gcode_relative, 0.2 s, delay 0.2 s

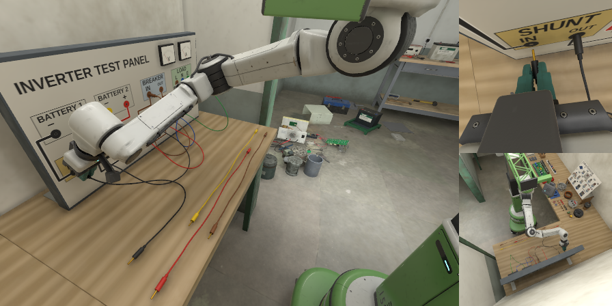R 918 229 123, 58 0 -82, 0 -100 0, 10. Base. Camera 388 475 518, 31 -76 -57, -91 -41 5

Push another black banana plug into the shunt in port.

G91 G1 X8.1 Y0.7 Z0.1 A-0.2 B0.5 C0.0 S0.4
